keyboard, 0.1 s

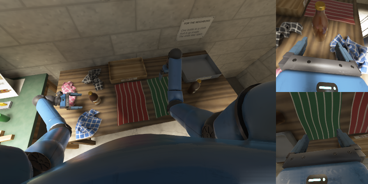R 222 683 506, 0 100 0, -98 0 -19, 94. L -437 750 332, 77 58 26, 24 11 -96, 94. Base. Camera 865, 0 88 48, 100 0 0

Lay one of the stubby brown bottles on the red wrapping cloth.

L> d7 f1 w2 k1 q3 l2
